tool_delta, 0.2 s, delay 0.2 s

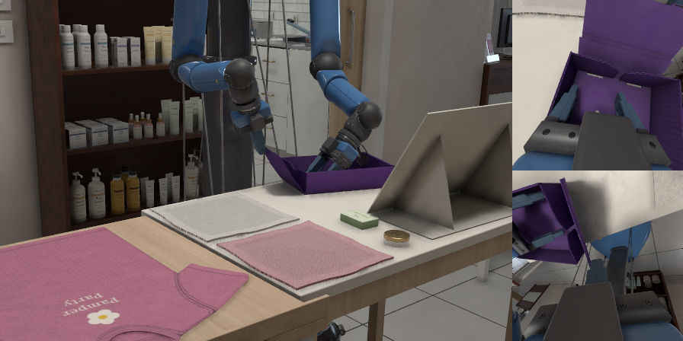R 19 393 1689, 25 92 31, -88 35 -31, 0. L 168 471 1664, -62 74 -27, -40 0 92, 70. Base. Camera 1272, 0 26 97, 100 -2 0

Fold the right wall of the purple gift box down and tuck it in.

R501521505499500500501 L496503506499499500501 B500500500
